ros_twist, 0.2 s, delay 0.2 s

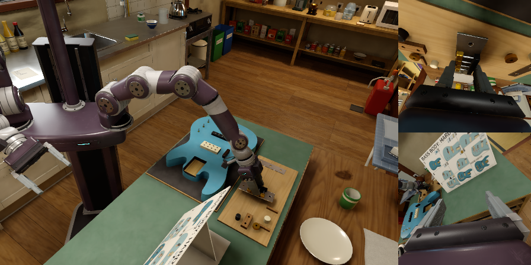R 379 44 1089, 48 72 -49, 64 -68 -37, 94. L 333 727 909, 29 42 -86, -82 58 0, 44. Base. Camera 950 356 1684, -77 15 -61, 15 99 6

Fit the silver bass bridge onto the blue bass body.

right_twist: {linear: {x: 0.002, y: -0.002, z: -0.001}, angular: {x: 0.00, y: 0.00, z: 0.00}}
right_gripper: {position: 0.094}
left_twist: {linear: {x: -0.171, y: -0.010, z: 0.100}, angular: {x: -0.01, y: -0.03, z: -0.07}}
left_gripper: {position: 0.033}
cmd_vel: {linear: {x: 0.000, y: 0.000}, angular: {z: 0.00}}
